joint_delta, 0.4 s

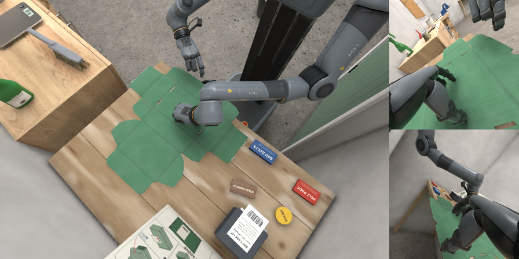R joints -31 13 -3 131 71 -65 -66, 362 -128 60, 25 44 -86, 43 75 50, 47, tips 17 1 124, 27 86 121, 6 44 75, -13 40 67. L joints 26 13 -36 86 48 -69 -38, 534 -27 18, 1 1 -100, -21 98 0, 52, tips 17 -2 123, 28 -96 124, 6 -44 74, -13 -40 66. Torso joints 709. Base. Camera 733 213 754, -24 -24 -94, -67 75 -2

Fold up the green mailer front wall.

R494513450396534612406482t500515488i500493490m500500500r500500500 L498498496479500512488478t501482500i499519502m500500496r500500496 T499
